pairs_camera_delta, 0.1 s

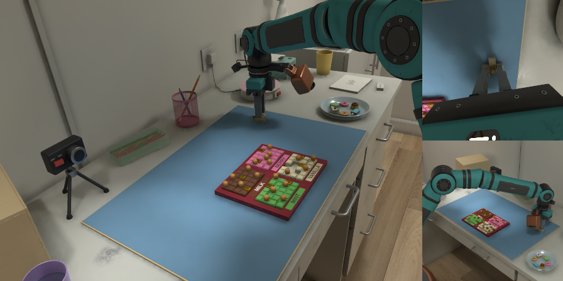R 157 -96 1122, 9 86 50, 44 -48 76, 20. Camera 527, -9 -86 -50

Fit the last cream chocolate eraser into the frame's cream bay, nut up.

position x=+0 y=+4 z=+3
